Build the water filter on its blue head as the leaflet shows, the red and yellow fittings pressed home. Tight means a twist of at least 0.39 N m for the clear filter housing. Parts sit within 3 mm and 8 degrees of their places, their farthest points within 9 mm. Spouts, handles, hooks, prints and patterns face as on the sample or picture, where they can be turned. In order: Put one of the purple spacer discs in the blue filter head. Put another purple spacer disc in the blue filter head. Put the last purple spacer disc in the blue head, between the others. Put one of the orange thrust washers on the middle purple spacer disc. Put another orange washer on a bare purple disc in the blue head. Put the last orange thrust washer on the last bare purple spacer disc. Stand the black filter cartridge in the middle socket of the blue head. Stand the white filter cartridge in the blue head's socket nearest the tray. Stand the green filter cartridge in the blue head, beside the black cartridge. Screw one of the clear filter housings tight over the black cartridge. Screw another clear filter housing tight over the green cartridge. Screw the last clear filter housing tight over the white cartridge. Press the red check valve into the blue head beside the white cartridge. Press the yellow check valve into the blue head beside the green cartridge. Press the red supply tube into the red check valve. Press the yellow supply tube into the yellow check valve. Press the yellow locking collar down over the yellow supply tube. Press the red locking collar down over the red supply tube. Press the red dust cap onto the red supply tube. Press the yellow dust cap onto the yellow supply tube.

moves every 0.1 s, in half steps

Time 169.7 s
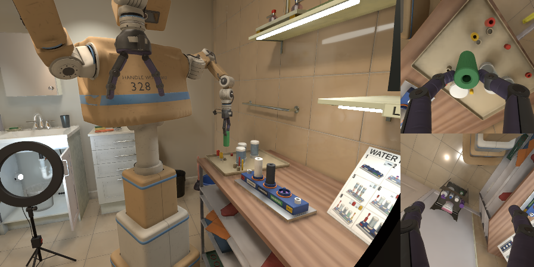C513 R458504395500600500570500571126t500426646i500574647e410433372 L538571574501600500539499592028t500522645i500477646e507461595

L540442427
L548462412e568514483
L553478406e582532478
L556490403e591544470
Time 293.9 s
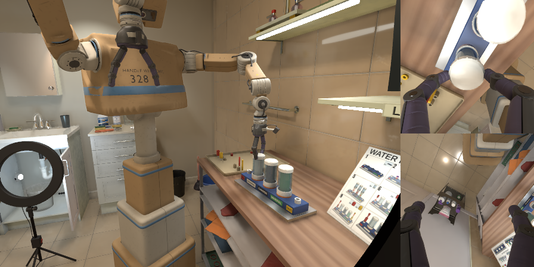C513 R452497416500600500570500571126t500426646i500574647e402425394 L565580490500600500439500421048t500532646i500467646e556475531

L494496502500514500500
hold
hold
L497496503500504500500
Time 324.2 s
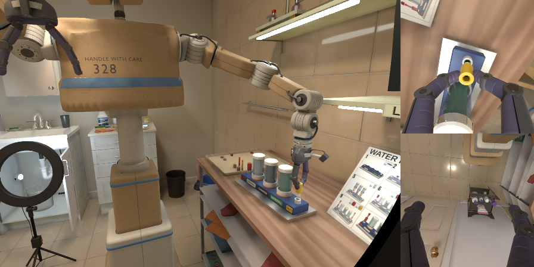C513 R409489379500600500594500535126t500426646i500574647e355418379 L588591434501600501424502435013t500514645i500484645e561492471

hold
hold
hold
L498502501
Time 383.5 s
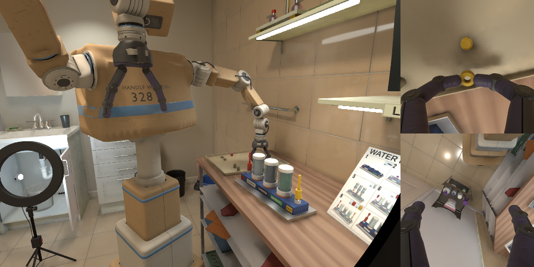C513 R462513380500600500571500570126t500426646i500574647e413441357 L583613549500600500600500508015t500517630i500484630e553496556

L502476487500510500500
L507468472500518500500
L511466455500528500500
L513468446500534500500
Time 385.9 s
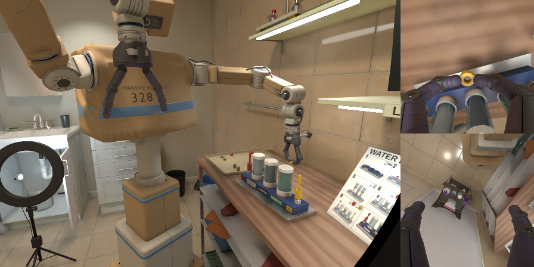C513 R462513380500600500571500570126t500426646i500574647e413441357 L600588478507600500512499401015t500517630i500484630e569492518

L500480442501534480500i500508495
L500480442501534480500
L498480440504534480500
L495480440505536482500
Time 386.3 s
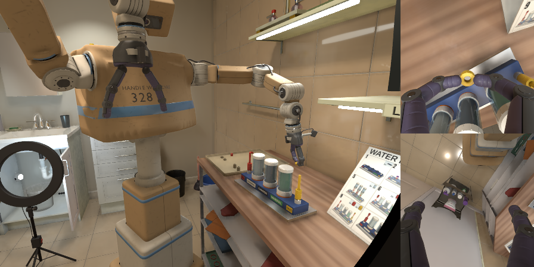C513 R462513380500600500571500570126t500426646i500574647e413441357 L601584465521598499487501401015t500517630i500484630e570491511

L493480440508536485500
L490478437509536489500
L489478435509538492500
L483478435510538496500
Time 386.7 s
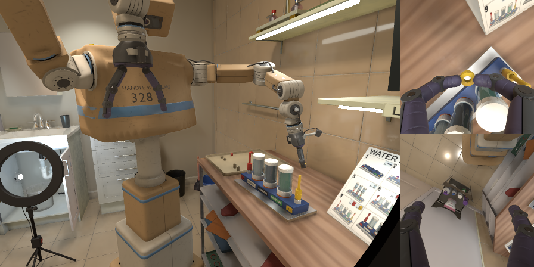C513 R462513380500600500571500570126t500426646i500574647e413441357 L600580452528596498462509408015t500517630i500484630e569489500

R496498501 L477478438510538499500
L471480440511538504500
L467484447511536506500
L463488455510532515500
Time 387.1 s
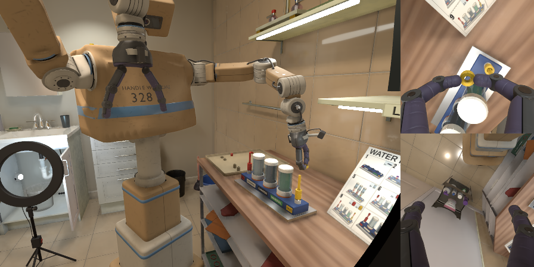C513 R462513380500600500571500570126t500426646i500574647e413441357 L595577440526597498439515422015t500517630i500484630e566486488

L465492467509528522500
L473500478505522527500
L482508489504514529500
L489510496504508523500
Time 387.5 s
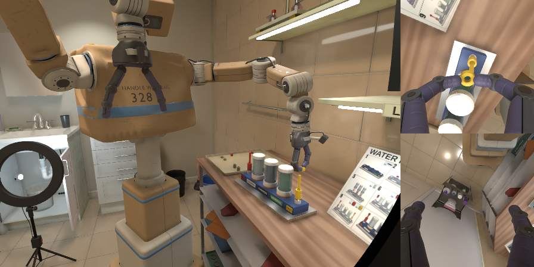C513 R462513379500600500571500570126t500426646i500574647e413441357 L589578434508600500426506434015t500517630i500484630e563487480

L494508500502502514500
L498502501501500507500
hold
hold
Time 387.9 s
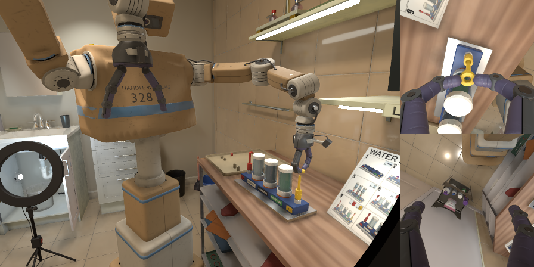C513 R462513379500600500571500570126t500426646i500574647e412441357 L589579434501600501424502435015t500517630i500484630e561489476

hold
hold
L495498504
L495498507
hold
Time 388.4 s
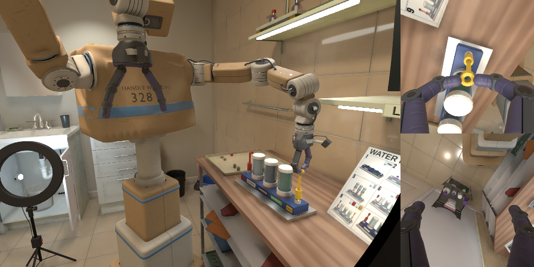C513 R462513379500600500571500570126t500426646i500574647e412441357 L589579435501600501424502435015t500517630i500484630e561489476

hold
hold
L494500502496500501500
L493506504493500501500
L493510504
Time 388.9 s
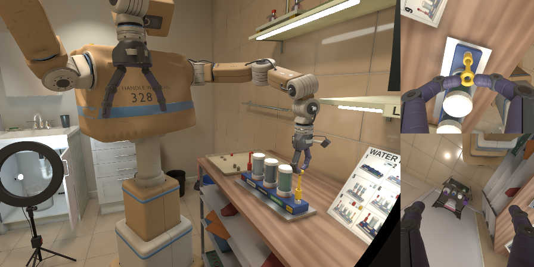C513 R462513379500600500571500570126t500426646i500574647e413441357 L589580435501600499424500435015t500517630i500485630e563489479

L495512504
L496514501
L497514500
L497516503
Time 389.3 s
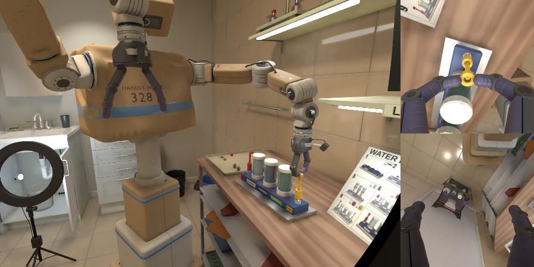C513 R462513379500600500571500570126t500426646i500574647e413441357 L588583435501600498424499435015t500517630i500485630e563491479

L497520503
L497528503
L496534501
L497538503
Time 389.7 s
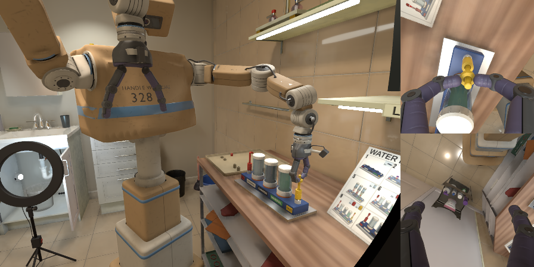C513 R462513380500600500571500570126t500426646i500574647e413441357 L588589435501600498424499435015t500517630i500485630e562495477

L497536503
L497526503
L496518501
hold
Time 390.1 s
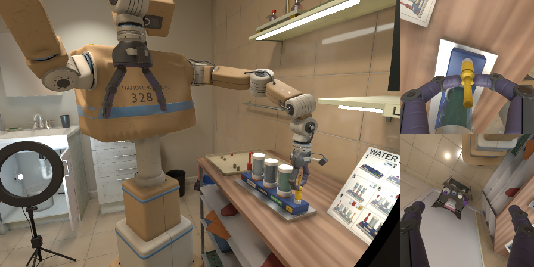C513 R462513379500600500571500570126t500426646i500574647e412441357 L588596435501600498424499435015t500517630i500485630e560499475

L497500503
hold
hold
Lt500493497i500511494
Lt500487493i500519488
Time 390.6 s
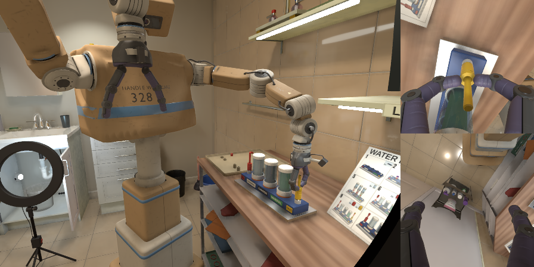C513 R462513379500600500571500570126t500426646i500574647e413441357 L588596435501600498424499435015t500517630i500485630e560500475

Lt500481488i500527480
L497498503
Li500528480
L495500504
L495504504
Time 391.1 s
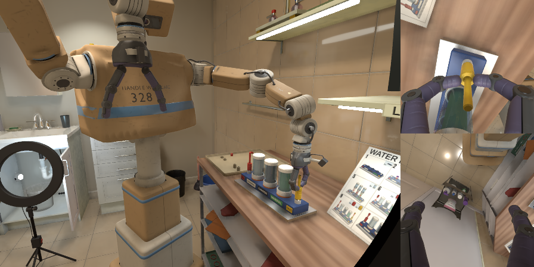C513 R462513379500600500571500570126t500426646i500574647e413441357 L588596434501600498424499435015t500516630i500484630e560500475

L495508504
L495514504
L494520505
L494524505
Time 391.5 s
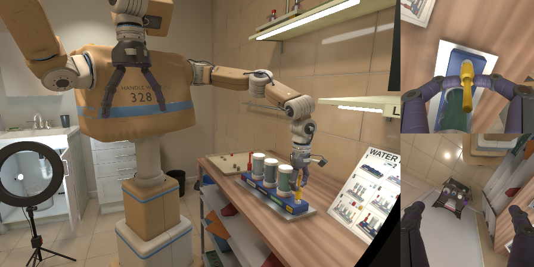C513 R461513380500600500571500570126t500426646i500574647e413441357 L588597434501600498424499434015t500516629i500484629e559500475

L492526507
L495522507
Li500528483
hold
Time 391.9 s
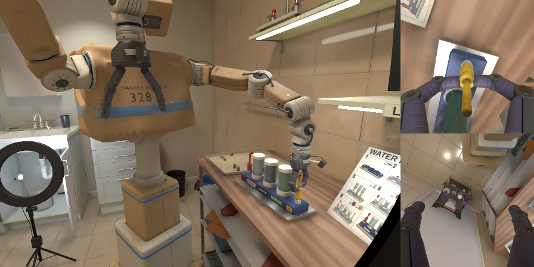C513 R461513379500600500571500570126t500426646i500574647e413441357 L588598434501600498424499434016t500516628i500484628e559501474

hold
L494524508
L494526508
hold
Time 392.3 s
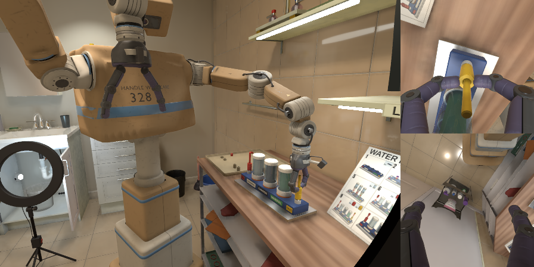C513 R461513379500600500571500570126t500426646i500574647e413441357 L588598434501600498425500434016t500516627i500483627e559501474

L494524508
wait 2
L495516507
L495510507
L497502505
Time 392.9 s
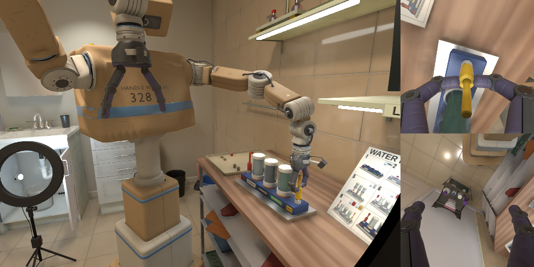C513 R462513379500600500571500570126t500426646i500574647e413441357 L588598434501600498424500435016t500515628i500483628e559501474

L497496505
hold
hold
hold
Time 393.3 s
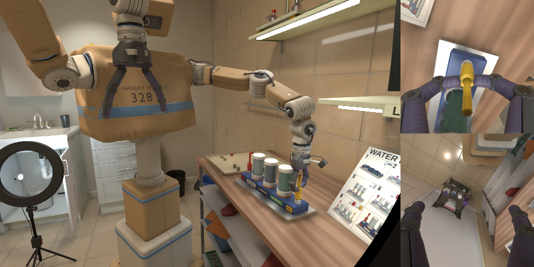C513 R462513379500600500571500570126t500426646i500574647e413441357 L588597434501600498424499435015t500516629i500484629e559500475

hold
L495496504
L495494504t500482488i500528481
hold
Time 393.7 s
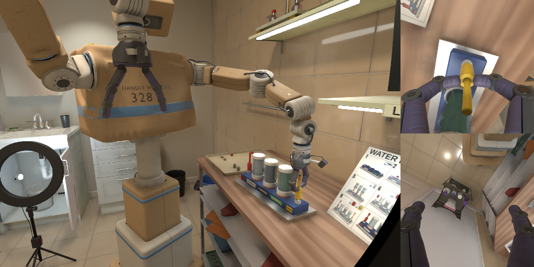C513 R462513379500600500571500570126t500426646i500574647e413441357 L588597434501600498424500435015t500516630i500484630e560500475

hold
L495494504t500486491i500523486
Lt500495497i500509496
Lt500501500i500499500
Lt500503500i500497500
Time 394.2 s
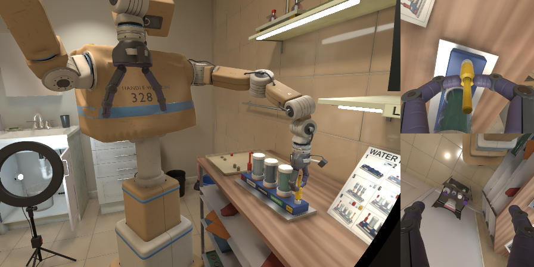C513 R462513379500600500571500570126t500426646i500574647e412441357 L588597435501600498424500435015t500516629i500484630e560500475

Lt500505500i500495500
Lt500507500i500493500
hold
Li500497500
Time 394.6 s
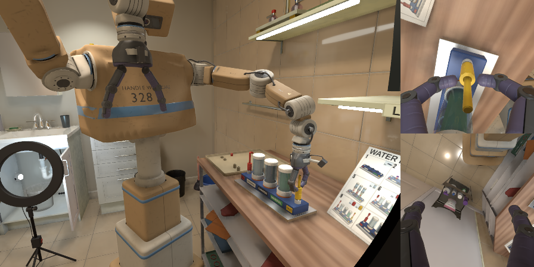C513 R462513379500600500571500570126t500426646i500574647e412441357 L588597435501600498424499435029t500523630i500478630e560500475

Lt500501500
hold
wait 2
L497486503
L497472503
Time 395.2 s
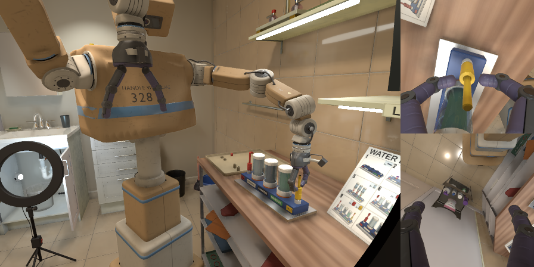C513 R462513379500600500571500570126t500426646i500574647e413441357 L588596435501600498424499435031t500524630i500477630e560499476

L497450503
L497432503
L497422503
L495424504
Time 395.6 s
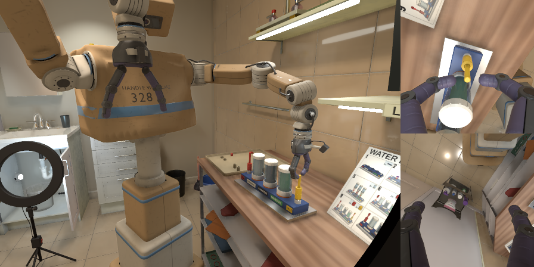C513 R462513380500600500571500570126t500426646i500574647e412441357 L588582435501600498424499435031t500524630i500477630e563491479

L495440504
L497462503
L497480503
hold
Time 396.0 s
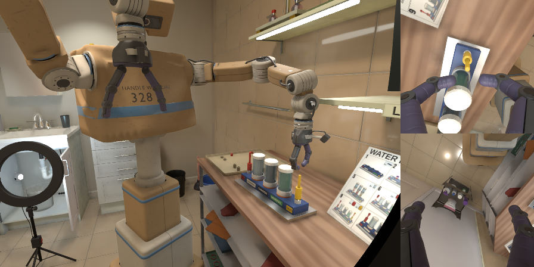C513 R462513379500600500571500570126t500426646i500574647e413441357 L588576435501600498424499435031t500524630i500477630e563486481

hold
hold
B498501499
B490505495
B480510490
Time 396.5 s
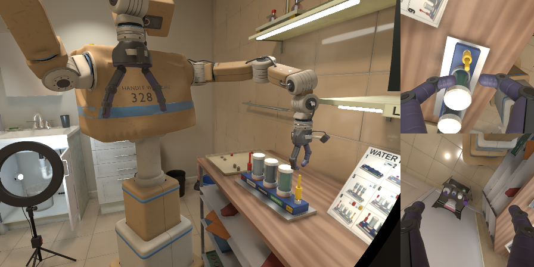C513 R461514380500600500571500570126t500426646i500574647e411441359 L588576435501600498424499435031t500524630i500477630e563486482

B469516484
B460521479
B450526474
B445529472
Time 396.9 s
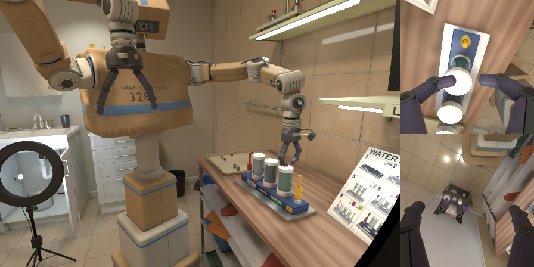C513 R451513397500600500575500566126t500426646i500574647e400441378 L580576444501600498421499439031t500524630i500477630e559486492

B441532470
B438533468
B438533468
B441531470
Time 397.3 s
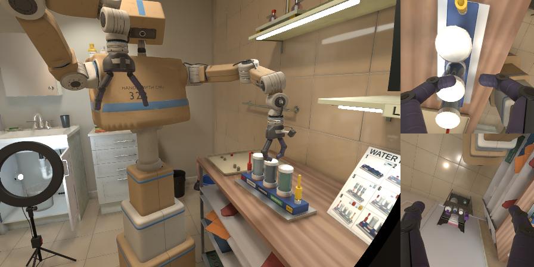C513 R437513423500600500581500559126t500426646i500574647e385441408 L571576459501600498415499447031t500524630i500477630e553486508

B445529472
B451526475
B459522479
B470516484
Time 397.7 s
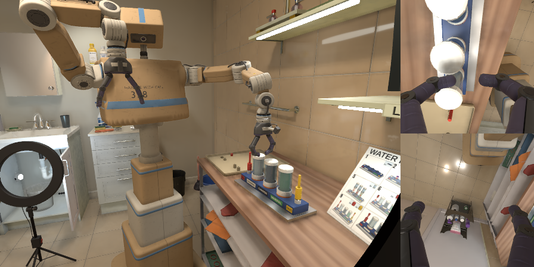C513 R428513446500600500585500553126t500426646i500574647e376441435 L564576472500600498412499453031t500524630i500477630e549486521

B479511489
B491505495
hold
hold
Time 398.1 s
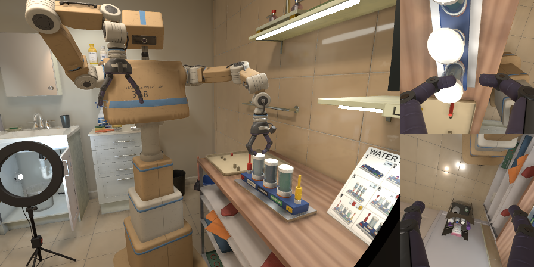C513 R426513452500600500586500551126t500426646i500574647e373441442 L562576475500600498411499455031t500524630i500477630e548486525

hold
hold
hold
hold
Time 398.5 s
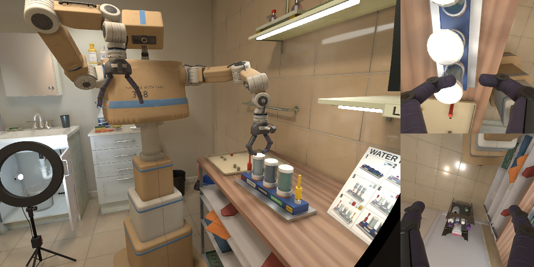C513 R426513452500600500586500551126t500426646i500574647e373441442 L562576475500600498411499455031t500524630i500477630e549486526

hold
hold
hold
hold
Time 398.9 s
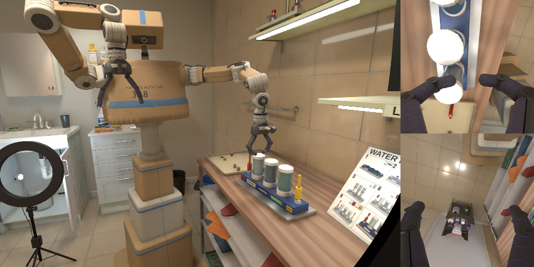C513 R426513452500600500586500551126t500426646i500574647e373441442 L562576475500600498411499455031t500524630i500477630e549486525

L499492511500496500500t500498500i500502500
L502490520500490500500t500495499i500506498
L503492534500480500500t500497500i500503499
L507496550500472500500t500495498i500507497
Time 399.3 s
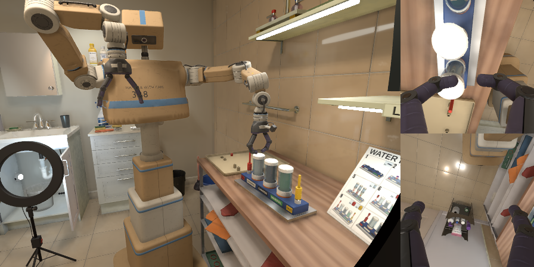C513 R426513452500600500586500551126t500426646i500574647e373441442 L563575478500600498414499448023t500521629i500480629e551485529

L509498564500466500500t500501501i500498501e529492554
L508502570498464501500
L510504571500462503500
L510504571501460502500
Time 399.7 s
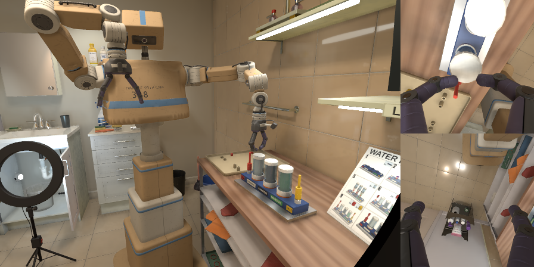C513 R426513452500600500586500551126t500426646i500574647e373441442 L565576492500600498430499429025t500521630i500479630e559485543

L511504570501460502500
L510506571500460500500
L510508571501462502500
L508506570501462502500
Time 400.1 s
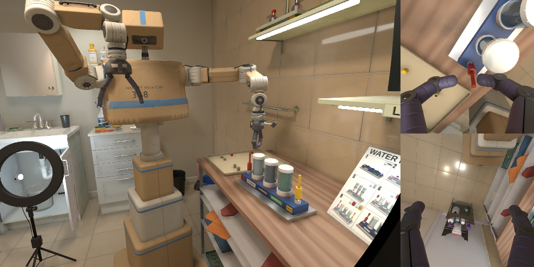C513 R426513452500600500586500551126t500426646i500574647e373441442 L568578506500600498452499412026t500521630i500479630e563487556

L510506569500460500500
L511506570500460500500
L510506569501462502500
L508508570501460502500
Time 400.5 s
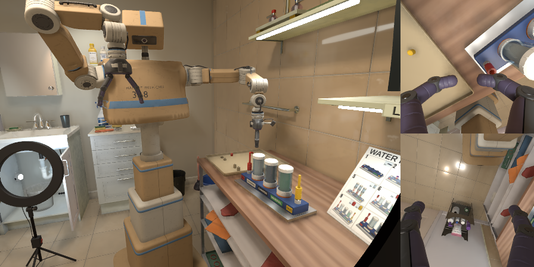C513 R426513452500600500586500551126t500426646i500574647e373441442 L570580520500600498479498402026t500521630i500479630e564488570

L510508569500460500500
L510506569500462500500
L510506569501462502500
L511508570501460502500
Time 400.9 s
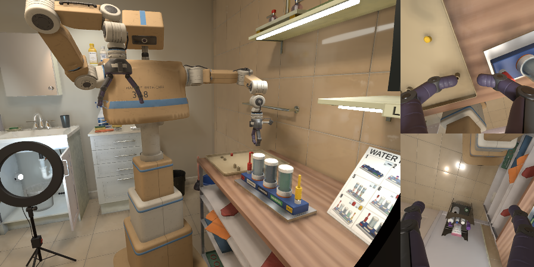C513 R426513452500600500586500551126t500426646i500574647e373441442 L573582534500600498507498400026t500521630i500479630e563490583

L510508569500460500500
L510508569500462500500
L508508570502462499500
L508508570503460500500
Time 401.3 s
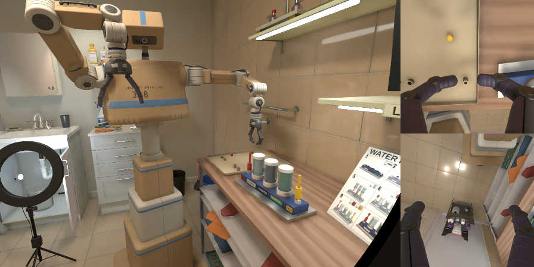C513 R426513452500600500586500551126t500426646i500574647e373441442 L575584548500600499533499406026t500521630i500479630e560491594

L510508569500460500500
L511508567500462500500
L510510569500462500500
L510510569500462500500
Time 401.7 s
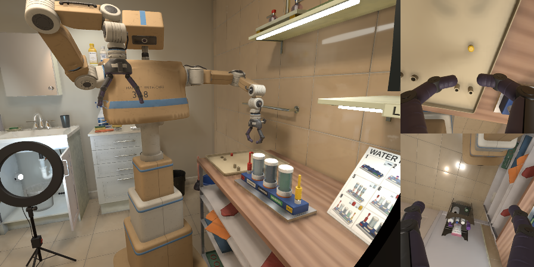C513 R426513452500600500586500551126t500426646i500574647e373442442 L578586561500600499556499417026t500521630i500479630e556491605

L510510569500462500500
L510510569500460500500
L510512569502460499500
L508512570502460499500
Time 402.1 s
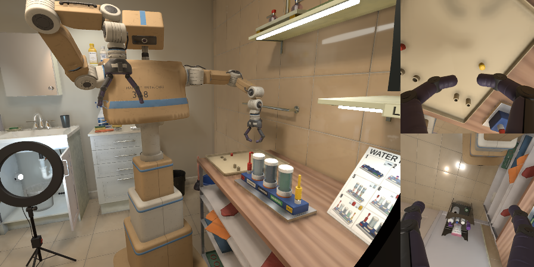C513 R426513452500600500586500551126t500426646i500574647e373442442 L580590576500600499579499438026t500521630i500479630e551490612

L508512570500460500500
L510514569500460500500
L511516567500462500500
L510516569500462500500e488506513
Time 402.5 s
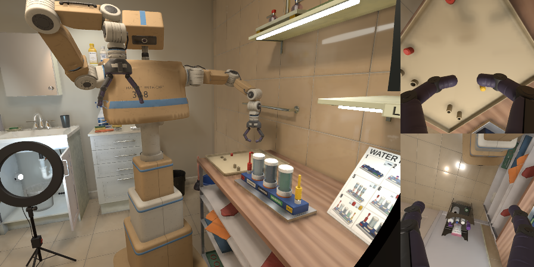C513 R426513452500600500586500551126t500426646i500574647e373442442 L583593590500600499593500463026t500521630i500479630e548490616

L510518569500462500500e491508511
L511520567502460499500e494508505
L510522566502462499500
L510524566500462500500
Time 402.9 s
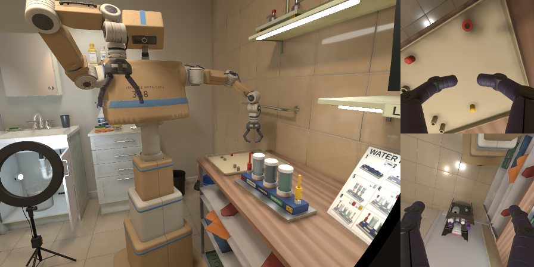C513 R426513452500600500586500551126t500426646i500574647e373441442 L586598604500600500599500490026t500521630i500479630e546491618

L509530564500462500500e514502482
L509536564502460499500e525502470
L506544556502464499500e530510458
L507546544500470497500
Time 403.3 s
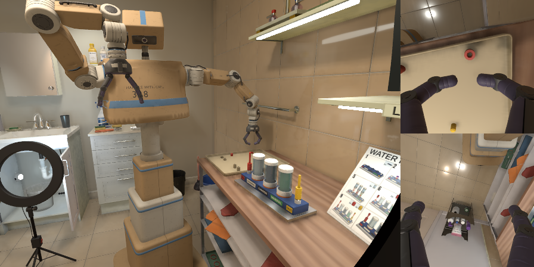C513 R426513452500600500586500551126t500426646i500574647e373441442 L588606617500600500599500517026t500521630i500479630e551492613

L504540526500480497500
L498530510500490500500
L496516501
hold
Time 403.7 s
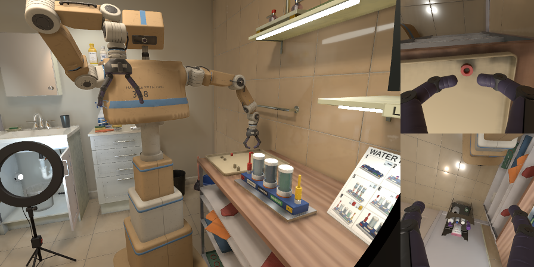C513 R426513452500600500586500551126t500426646i500574647e373441442 L588613620499600500597501526026t500521630i500479630e555497604

hold
L497496500
hold
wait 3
L496496498
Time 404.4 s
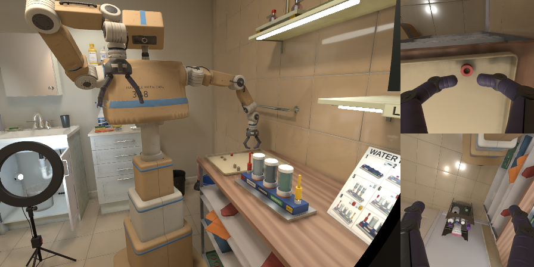C513 R426513452500600500586500551126t500426646i500574647e373441442 L589613620500600500597500526026t500521630i500479630e555497604

L496494495
hold
hold
hold
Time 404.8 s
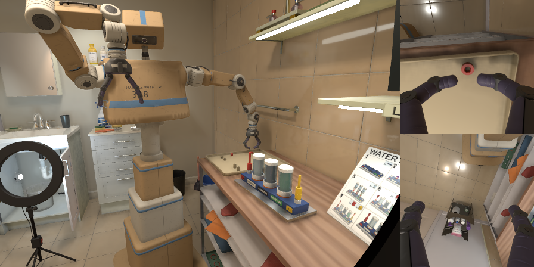C513 R426513452500600500586500551126t500426646i500574647e373441442 L588613620500600500597500526026t500521630i500479630e555497605

L498504501
L500514503499500498500
L498524501
L497526500
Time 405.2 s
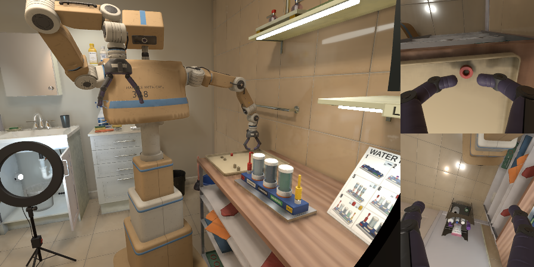C513 R426513452500600500586500551126t500426646i500574647e373441442 L589616620500600500597500526026t500521630i500479630e556501602

L496524498
L496516498e495524497
L496506501
hold
